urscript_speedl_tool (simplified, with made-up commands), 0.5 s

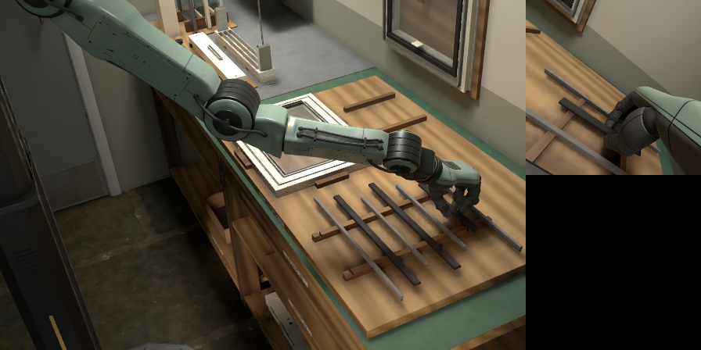R 336 919 1131, 12 99 5, 91 -13 39, 11, tips 20 40 149, 31 70 150, 8 71 150, -13 48 74. Base. Camera 979, -6 57 82, 100 10 0

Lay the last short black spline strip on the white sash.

speedl(in_tool([0.000, 0.007, -0.053, 0.00, 0.00, 0.00]), a=5)
rq_move(255)
set_thumb([0.000, 0.000, 0.000])
set_index([0.000, 0.000, 0.000])
set_middle([0.000, 0.000, 0.000])
set_ring([0.000, 0.003, -0.010])
set_base([0.000, 0.000, 0.000])
